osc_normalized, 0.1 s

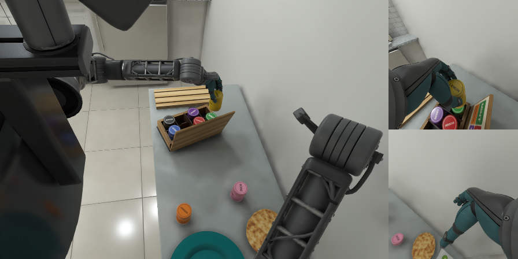R 630 -19 484, 5 9 -99, 97 25 7, 96, tips 15 -12 123, 21 106 124, 4 106 125, -13 107 122. L 522 475 235, 38 -18 -91, -44 -90 -1, 47, tips 15 -12 124, 24 -73 126, 7 -74 125, -11 -43 56. Base. Camera 254 -237 943, 16 60 -79, 98 -15 8

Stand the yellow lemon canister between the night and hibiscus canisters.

[0.000, 0.000, 0.000, 0.000, 0.000, 0.000, -1.00, 0.000, 0.000, 0.000, 0.000, 0.000, 0.000, 0.000, 0.000, 0.000, 0.000, 0.000, 0.000, -0.137, -0.036, -0.057, 0.000, 0.000, 0.000, 0.32, 0.000, 0.000, 0.000, 0.000, 0.000, 0.000, 0.000, 0.000, 0.000, 0.000, 0.000, 0.000, 0.000, 0.000, 0.000]
